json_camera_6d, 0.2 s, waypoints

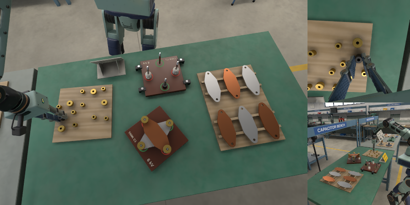R -402 62 591, 3 32 95, -92 37 -10, 20. Base. Camera 602, -3 -33 -94
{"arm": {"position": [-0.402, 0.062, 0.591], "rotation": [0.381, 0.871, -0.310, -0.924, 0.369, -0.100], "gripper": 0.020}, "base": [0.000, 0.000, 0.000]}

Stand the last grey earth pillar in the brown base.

{"arm": {"position": [-0.402, 0.058, 0.579], "rotation": [0.381, 0.871, -0.309, -0.924, 0.369, -0.101], "gripper": 0.000}, "base": [0.000, 0.000, 0.000]}
